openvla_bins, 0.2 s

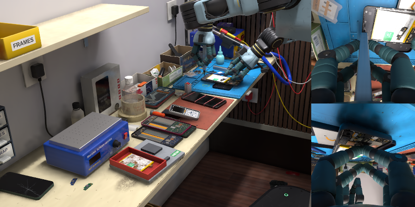R 305 -112 1648, -67 65 36, -7 42 -90, 0, tips 17 -8 127, 19 2 126, -19 5 128, -19 -6 128. L 194 -168 1671, -4 95 31, 89 17 -42, 7, tips 19 13 131, 19 -10 131, -19 -5 130, -19 6 130. Base. Camera 645, -5 -91 -42

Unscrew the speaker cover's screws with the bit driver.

128 128 128 128 128 128 0 128 128 128 128 128 128 128 128 128 128 128 128 124 126 133 133 208 165 0 128 128 128 128 128 128 128 128 128 128 128 128 128 128 128
